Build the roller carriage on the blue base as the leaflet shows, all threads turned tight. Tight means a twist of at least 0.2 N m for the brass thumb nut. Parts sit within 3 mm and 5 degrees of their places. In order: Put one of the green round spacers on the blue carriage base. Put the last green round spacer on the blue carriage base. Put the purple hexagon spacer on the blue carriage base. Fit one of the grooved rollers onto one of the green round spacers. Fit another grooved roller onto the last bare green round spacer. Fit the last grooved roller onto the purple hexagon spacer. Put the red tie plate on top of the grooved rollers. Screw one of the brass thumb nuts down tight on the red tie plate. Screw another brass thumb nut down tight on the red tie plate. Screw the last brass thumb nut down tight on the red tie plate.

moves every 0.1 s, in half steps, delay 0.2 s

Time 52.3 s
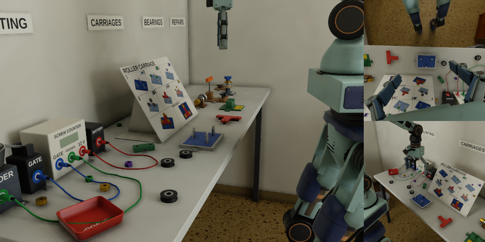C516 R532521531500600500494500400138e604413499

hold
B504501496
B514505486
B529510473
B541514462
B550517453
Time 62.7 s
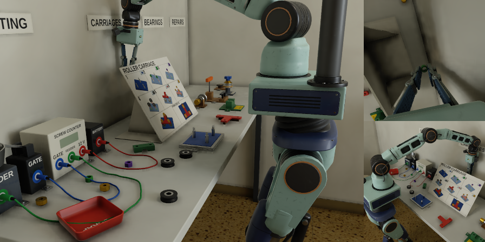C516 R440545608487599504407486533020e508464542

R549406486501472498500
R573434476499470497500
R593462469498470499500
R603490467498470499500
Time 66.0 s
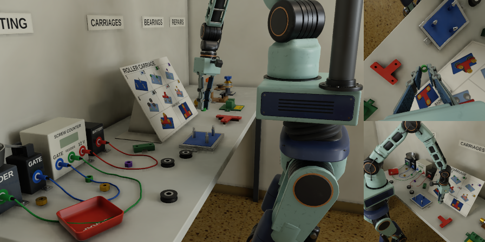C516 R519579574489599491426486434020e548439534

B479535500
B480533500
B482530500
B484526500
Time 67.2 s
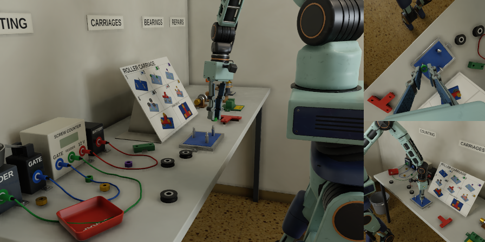C516 R526579539489599491426486434020e555439499

R497508501
R497516503
R497522503
R497526501
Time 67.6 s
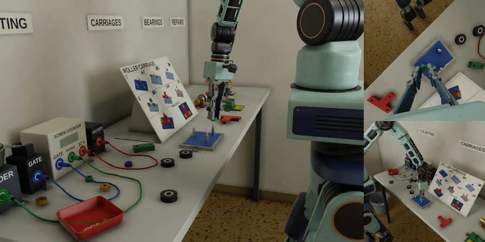C516 R526579539489599491426486434020e555439500

R497528501
R499530502
R500530500
R501530498
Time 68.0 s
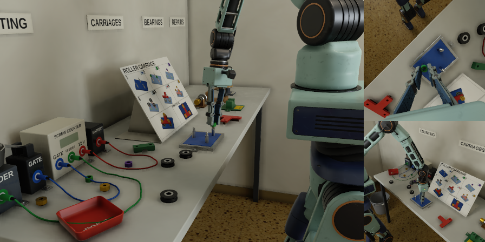C516 R525585540490599491426486434020e554443503

R500528500
R500524500
R500514500
R500504500500500500514
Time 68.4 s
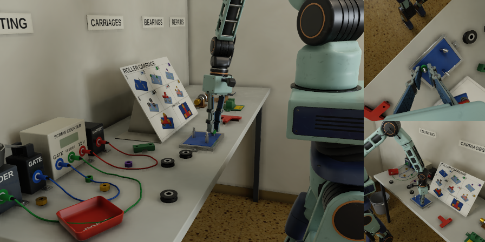C516 R525591540489599491426486434020e553447506

hold
hold
hold
R501498498
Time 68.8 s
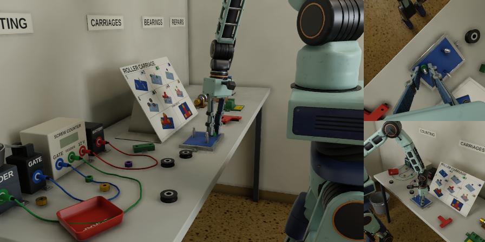C516 R525593540489599491426486434029e553448507

R500486500
R498468499
R496444498
R493428495500498500497
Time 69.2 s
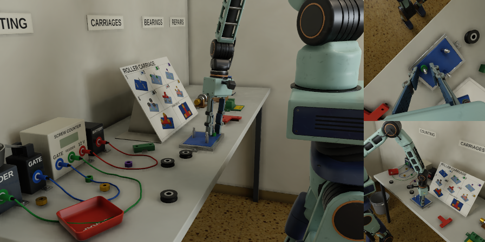C516 R525592540489599491426486434034e553448507

R489438491
R487464488498498499500
R492486492
hold
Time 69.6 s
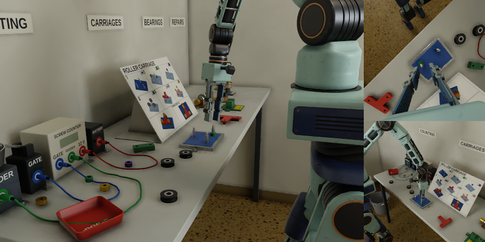C516 R524579538489599491426486434031e554439499

R500500500
hold
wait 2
R490492492500498500500
R477484482500496500500
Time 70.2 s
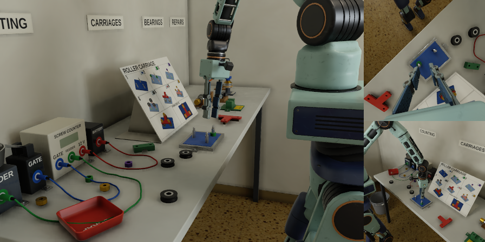C516 R523577537490599490427486433031e554438498

R453482461500492500500
R434484445500490500500
R422490431500488500500
R418496427500486500500
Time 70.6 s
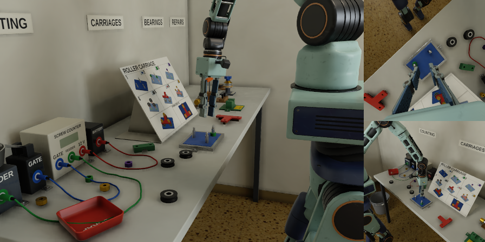C516 R518574533490599490429486431031e552436494

R419500430500486500500
R417500429501486498500
R417500429503488497500
R415500428506486496500
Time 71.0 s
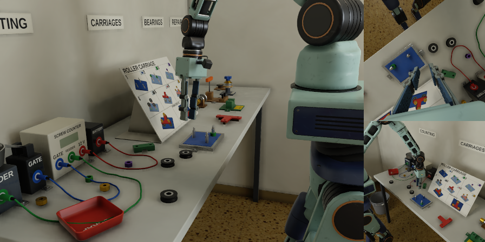C516 R500573518491599489436486424031e543435487

R419500430509486495500
R419500430509486495500
R419500428509488495500
R418500427508488497500
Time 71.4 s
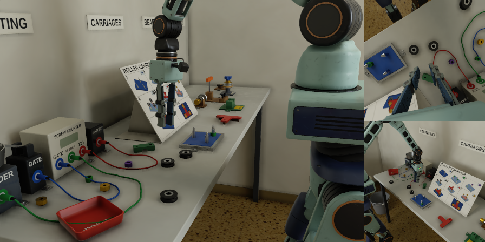C516 R482573502496600493444492418031e531436476

R419500430508486497500
R419502430505486498500
R417502429502486501500
R419502430499486502500
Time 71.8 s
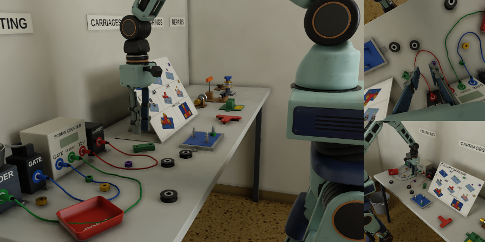C516 R465573486500600499452499412031e520439464

R419504430499486502500
R421510430500488500500
R428532438500490500500
R442556448499490502500
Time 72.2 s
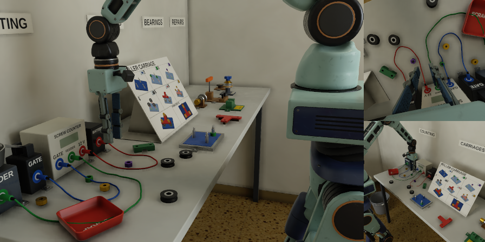C516 R447573470500600500462500408031e511446456

R465566470
R487562490499498502500
R498552499
R500538500
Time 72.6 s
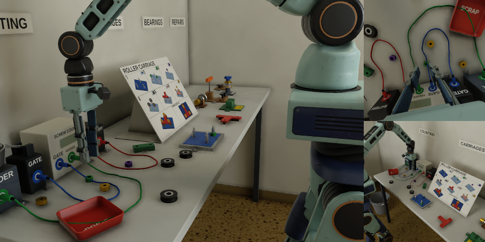C516 R435583459501600500468501405031e502459451

R500520500
hold
hold
hold
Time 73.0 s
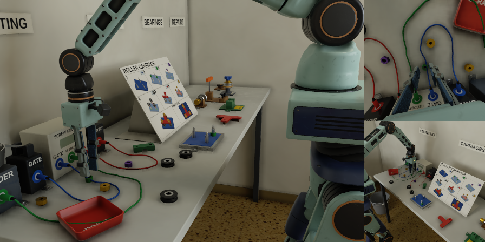C516 R434592459500600500468500405031e499464451

R498510499
R494520500
R494524498
R498522499500500500481
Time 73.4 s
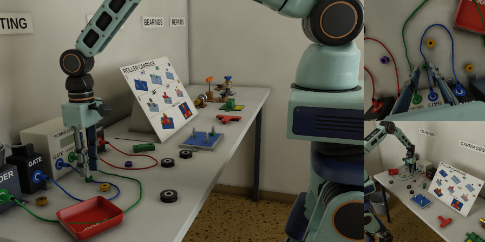C516 R434592459500600500468500405031e499465451

R500514500
hold
R500502500
hold
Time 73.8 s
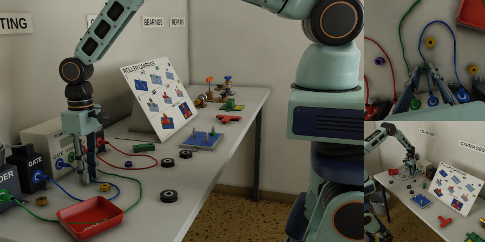C516 R433597458500600500468500405024e498468451

hold
R500498500500500500492
R500488500
R500472500
R500450500
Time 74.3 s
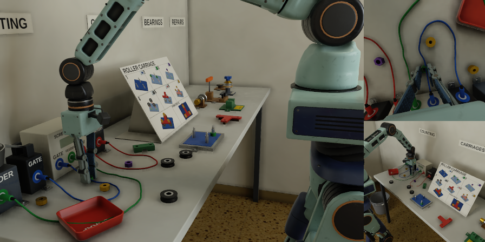C516 R434597458500600500468500405020e498468451

R501434503
R503444503
R503464503
R504484502
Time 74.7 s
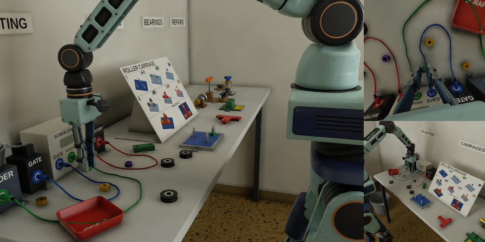C516 R434587459500600500468500405020e501462451

R502494501
hold
hold
R503488503
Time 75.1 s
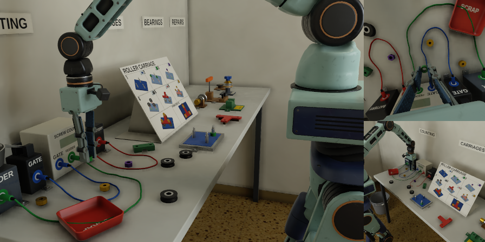C516 R434582459500600500468500405020e502458451

R511472509
R533458525
R555454540
R574468552
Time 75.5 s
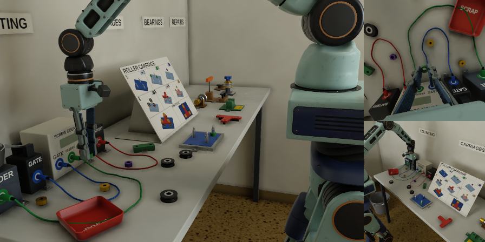C516 R435579460500600500468500405020e504456451

R582486558
R583496560501502498500
R585498561
R587500562
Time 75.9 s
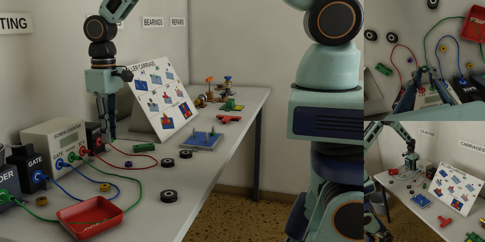C516 R450573471499600500468500405020e513444457

R587500562
R585500561
R584500558
R587500562501502498500
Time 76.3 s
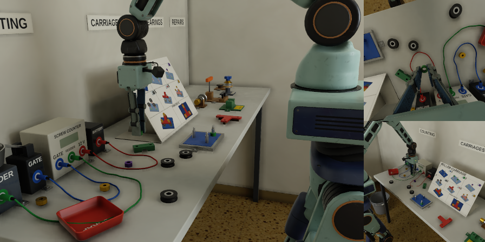C516 R469573484499600500467500406020e523437464

R585498561
R585500561
R585500561
R585500561
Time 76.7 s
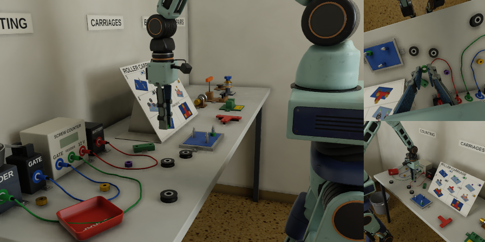C516 R487573498500600500466500406020e532433471

R583500560500502500500
R584504558
R577510555
R554524537
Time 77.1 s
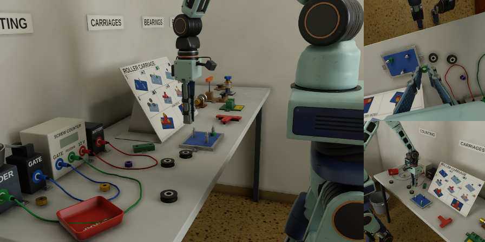C516 R505573511500600500466500406020e542430478

R528536520
R510538508501500498500
R502532501
R498518499
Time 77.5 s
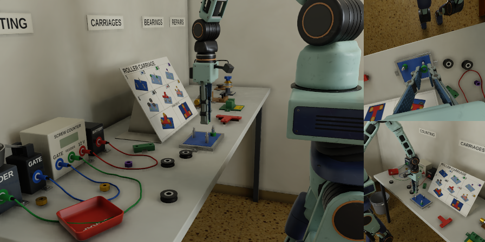C516 R517577520499600500466500406020e546432486

hold
hold
hold
R502506501
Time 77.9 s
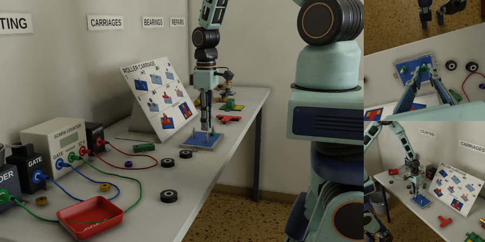C516 R518582520500600500465500406020e544435488

R502512501
R502520501
R500524500
R500524500
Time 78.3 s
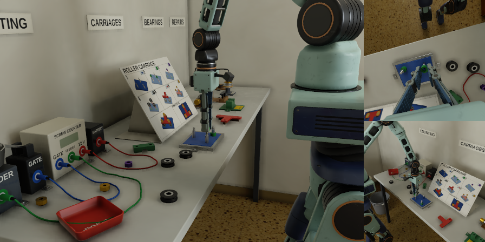C516 R518584520500600500466500406020e544436489

R500524500
R500526500
R501526498
R500522500
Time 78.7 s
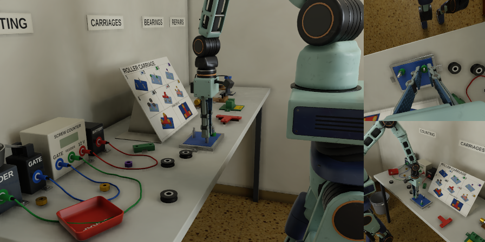C516 R518589520500600500465500406020e541440492

R500518500
R500512500
R500504500500500500514
hold
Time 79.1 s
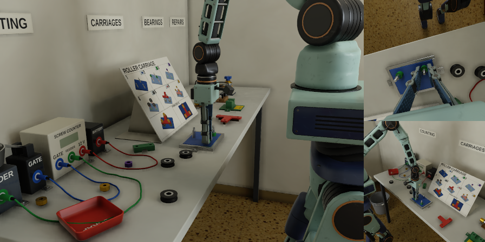C516 R518594520500600500465500406020e539443495

hold
hold
R500496500
R500484500
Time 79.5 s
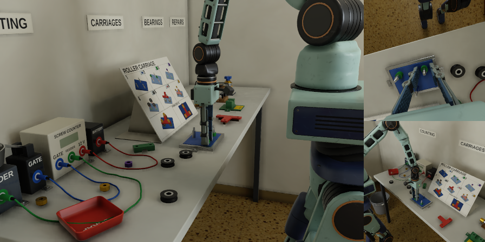C516 R518594520500600500465500406034e539444495

R500466500
R496442498500504500500
R494428498500506500500
R493440495500508500500
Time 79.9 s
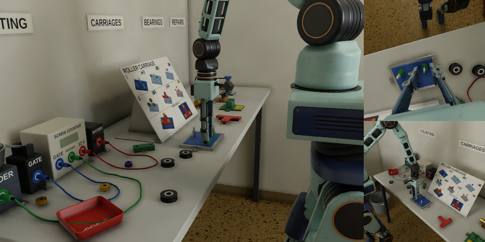C516 R518589520500600500465500406034e541441493

R493464495500508500500
R494486498500506500500
hold
R500500500
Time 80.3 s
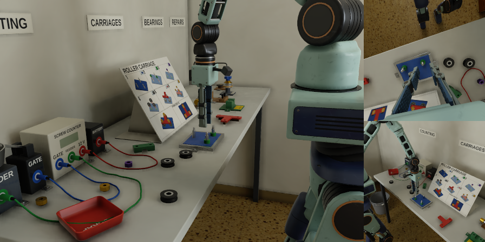C516 R516578519500600500460500408034e545433485

hold
R498498499
R493490497500504500500
R483482493500512500500
R463476478498520499500
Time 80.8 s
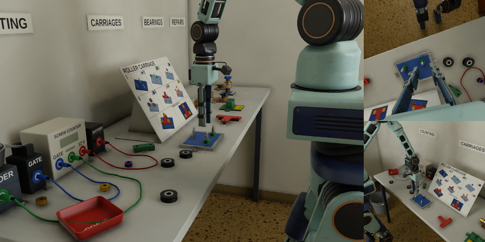C516 R516577519500600500459500409034e545433485

R443478466498530499500
R427486457501536498500
R420496452501538498500
R417500450500538500500
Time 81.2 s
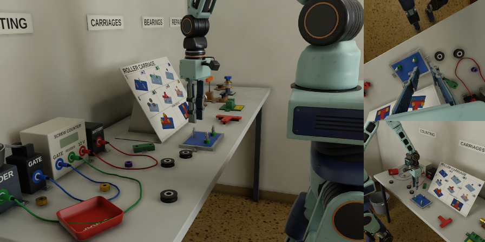C516 R507573514500600500443500418034e542431479

R417500450501538503500
R418502451500538500500
R417502450500538500500
R418502451500538500500
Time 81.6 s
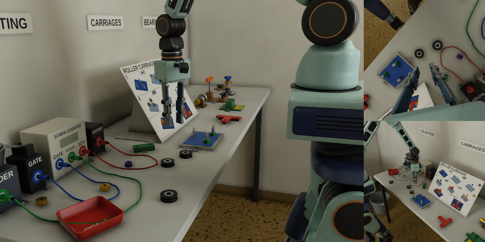C516 R489572502500600500422500437034e531433470

R418500451499540502500
R418504451501540503500
R421512455502538501500
R432536459500536500500
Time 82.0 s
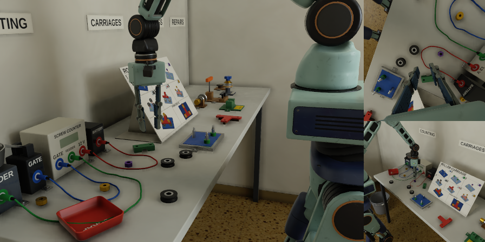C516 R471572492500600500407500463034e521438461

R448560470499534502500
R470572483499522502500
R490568494501510503500
R500554500
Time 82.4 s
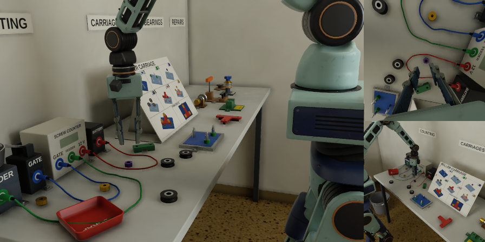C516 R458582483501600500401501488034e510447453

R502540501
R499520502
R500506500
hold
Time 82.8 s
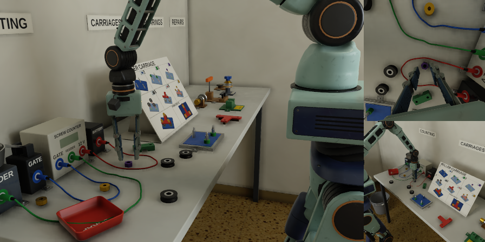C516 R457593483500600500400500490034e505455454

hold
R499506497
R498512495
R498516495
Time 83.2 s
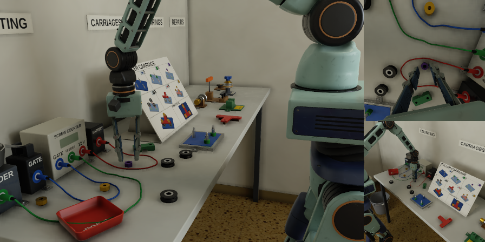C516 R457593483500600500400500490034e505456455

R498514499500500500479
R500510500
R500506500
hold
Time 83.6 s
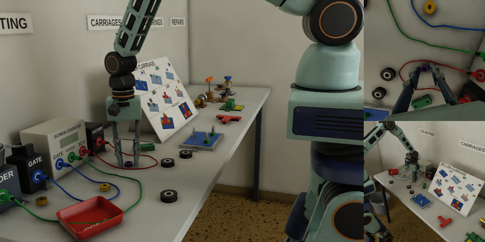C516 R456596482500600500400500490032e503458455

hold
hold
R500500500
R500488500
R500470500
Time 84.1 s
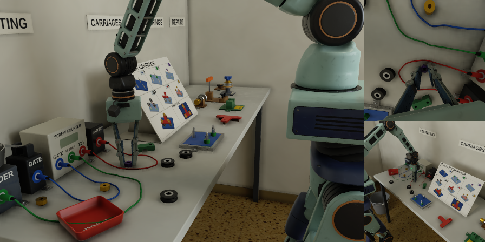C516 R456596482500600500400500490021e503458455

R501446503500498500500
R501432503500496500500
R504446502498494499500
R503466503498494499500
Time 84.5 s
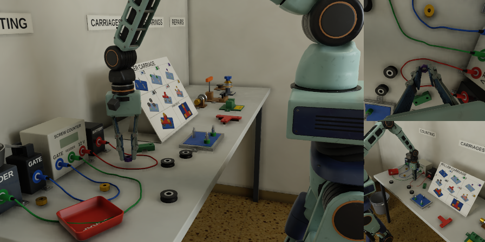C516 R456590482500600500401500489021e506454454

R501486503501496498500
hold
hold
hold
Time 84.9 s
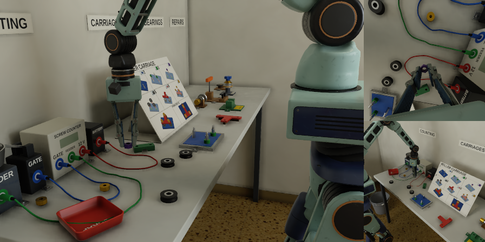C516 R457581483500600500401500486021e509448453

hold
hold
R503490503500496500500
R508478508500490500500
R518464518500482500500
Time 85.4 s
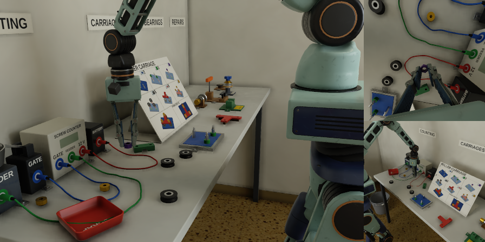C516 R457581483500600500401500485021e509448453

R529458529498474499500
R544468544498468499500
R555484555500466500500
R558494559500466500500
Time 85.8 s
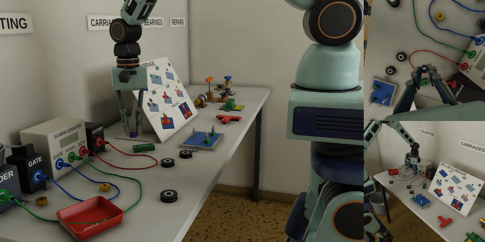C516 R462574488500600500405500469021e514443456

R560498559498464499500
R561500562499464497500
R559500561501464498500
R560500559500464500500
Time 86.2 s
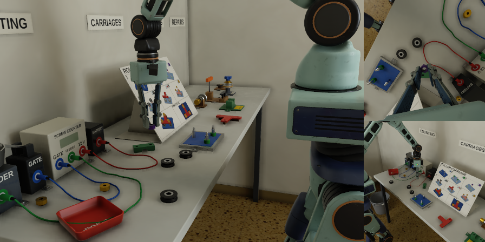C516 R475572501500600499416500445021e522439465

R558500559500466500500
R560500559500466500500
R559500561500464500500
R559500561500464500500
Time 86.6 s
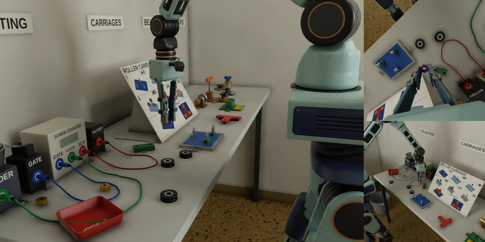C516 R488573514500600500434500425021e529437475

R559500561500464500500
R557504556500470500500
R552510552503476499500
R537522537503484499500
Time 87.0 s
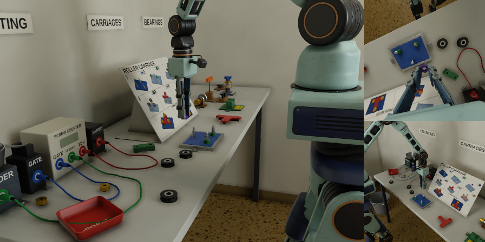C516 R501573528500600499456499410021e538437485

R519532521
R508536508500498500500
R501530503
R501518498
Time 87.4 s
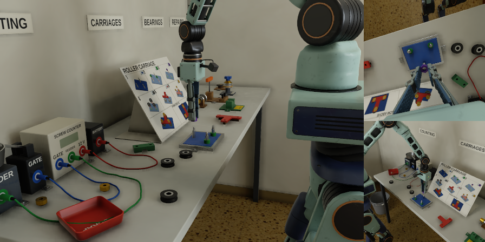C516 R507578535500600500465500406021e541439492

hold
hold
R500500500
R500502500
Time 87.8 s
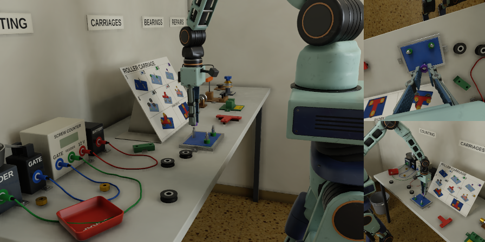C516 R508581535500600500465500406021e540442494

R500510500
R498518499
R498524499
R498528499
R500530500
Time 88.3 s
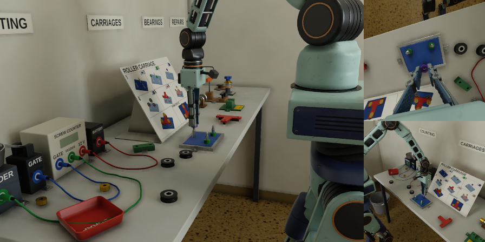C516 R507583535500600500465500406021e539443494

R500530500
R502528501
R500522500
R500512500
